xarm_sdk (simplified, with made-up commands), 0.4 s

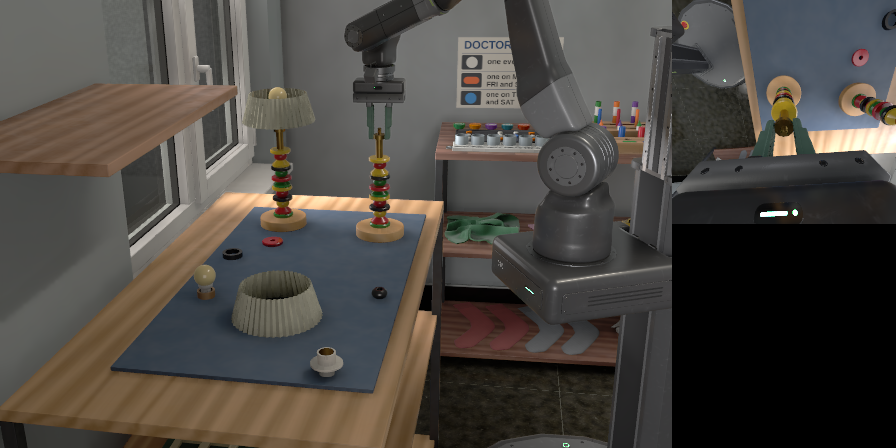R 321 -405 249, 0 0 -100, 92 -40 0, 25. Base. Camera 838 1338 699, -22 -91 -34, -97 24 -2
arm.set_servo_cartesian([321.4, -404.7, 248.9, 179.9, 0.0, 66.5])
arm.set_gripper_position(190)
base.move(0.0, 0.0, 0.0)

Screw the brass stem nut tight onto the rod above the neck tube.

arm.set_servo_cartesian([321.0, -404.8, 248.2, 180.0, -0.1, 65.0])
arm.set_gripper_position(306)
base.move(-0.2, -0.1, 0.0)
